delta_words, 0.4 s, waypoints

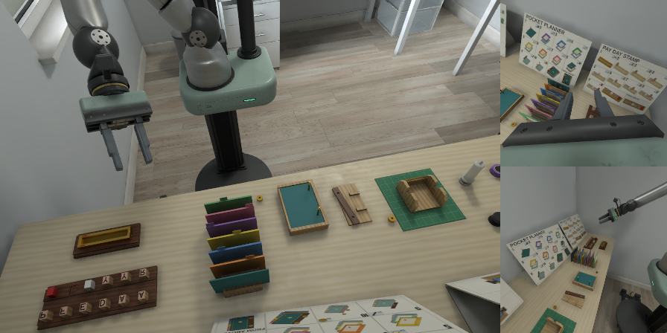R -240 387 333, 31 53 -79, -81 -29 -51, 40. Base. Camera 717, -6 78 62, 100 8 0

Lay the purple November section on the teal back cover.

R right 22 down 68 near 16 tipaway 9 ccw 34 tipleft 5 close 11
